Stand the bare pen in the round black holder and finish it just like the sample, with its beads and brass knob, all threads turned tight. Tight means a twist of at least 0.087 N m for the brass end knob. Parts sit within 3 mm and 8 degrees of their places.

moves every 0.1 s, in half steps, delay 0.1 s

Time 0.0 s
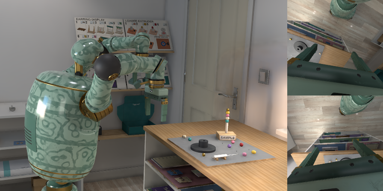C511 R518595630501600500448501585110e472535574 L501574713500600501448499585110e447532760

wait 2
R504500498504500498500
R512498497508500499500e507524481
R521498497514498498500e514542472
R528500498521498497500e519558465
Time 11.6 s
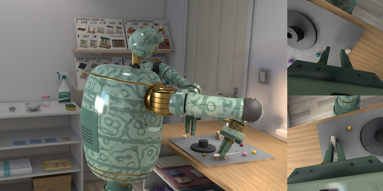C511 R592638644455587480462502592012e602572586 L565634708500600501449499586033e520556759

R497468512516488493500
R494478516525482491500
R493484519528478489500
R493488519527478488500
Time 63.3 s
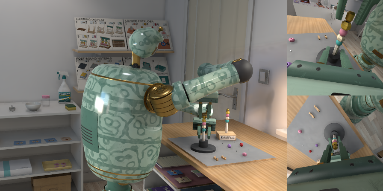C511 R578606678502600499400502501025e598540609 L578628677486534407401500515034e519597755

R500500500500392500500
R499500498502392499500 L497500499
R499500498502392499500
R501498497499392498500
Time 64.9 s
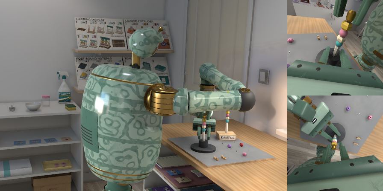C511 R578606678502600499580498440020e603569613 L578628675486534407401500515019e519597754

hold
R497500499500506500500
R498498501500542500500
R498498501500584500500
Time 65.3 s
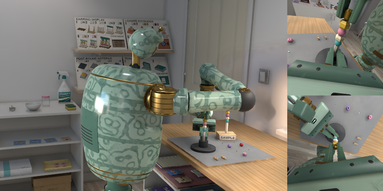C511 R578606678502600499579497439013e603568612 L577628675486534407401500515011e519597754

R498498501500604500500 L500500500500500500500
R497498499500604500500
R498498501500604500500
R496498502500606500500e494462496
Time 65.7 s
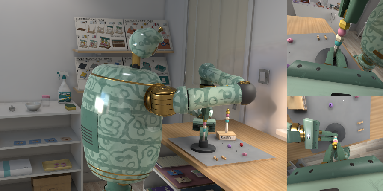C511 R579606678503600499531498405013e603560611 L577628675486534407401500515011e519597754

R496498502500604500500
R496498502501604502500
R496498500501604502500
R496498502500604500500
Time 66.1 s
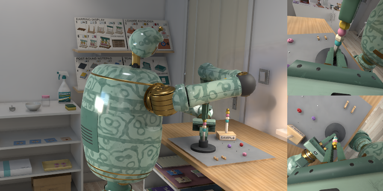C511 R579606678503600499455500411013e601551610 L577628676486534407401500515011e519597754

R496498502500606500500
R496498502501606502500
R496498500501604502500
R496498500501604502500
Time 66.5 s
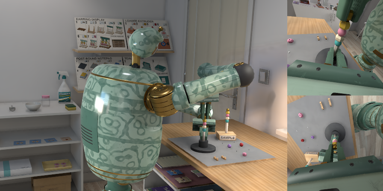C511 R579606678503600499402503479013e598542609 L577628676486534407401501515011e519597754

R494498501499604503500
R495500502499606503500
R495500502501604502500
R495500502501604502500
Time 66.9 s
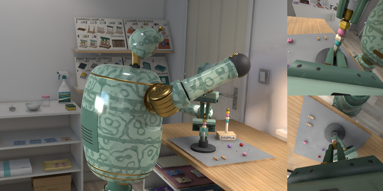C511 R579606678503600499411504545013e594533610 L577628676486534407401501515011e519597754

R495500502502606504500
R495500502502606504500
R495500502501606502500e481476506
R493500503501604502500e485484507
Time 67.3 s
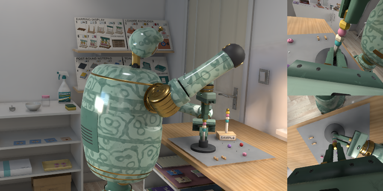C511 R579606678503600499478502598013e588524612 L577628676486534407401501515011e519597754

R495500502501604502500e477474508
R495500502501598502500
R495500502501562502500
R495500502501522502500
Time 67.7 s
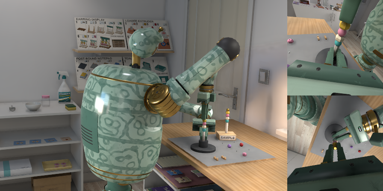C511 R579606678503600499552500586013e583518614 L577628676486533407401501515011e519598755

hold
hold
R495500502501498502512
hold
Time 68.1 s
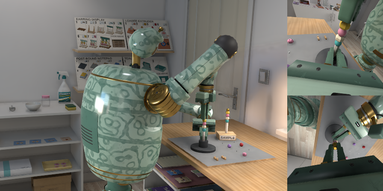C511 R579606678503600499560499580013e582517615 L577628676486533407401501515011e519598754

hold
hold
R499500498500478500500
R499500498502436499500
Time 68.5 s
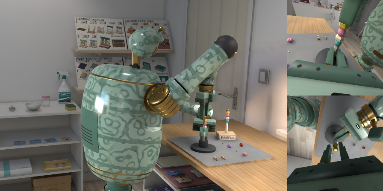C511 R578606678502600499560499580025e582518615 L577628676486534407401500515011e519597754

R499498498502406499500
R501498497500398500500
R501500497499398498500
R500500500499396498500
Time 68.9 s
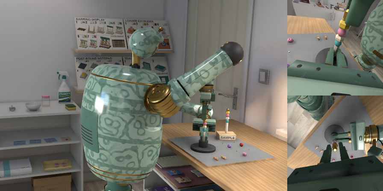C511 R578606678502600499505501600025e589525612 L577628676486534407401500515011e519597754

R500498500500396500500
R501498497500398500500
R501500497500398500500
R499500498500398500500
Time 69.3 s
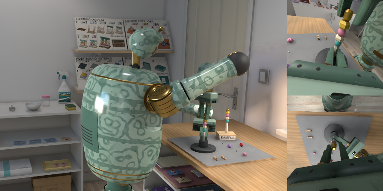C511 R578606678502600499434502575025e594534610 L577628676486534407401500515011e519597754

R500500500502400499500
R500500500502398499500
R501500497499398498500
R499500498499398498500
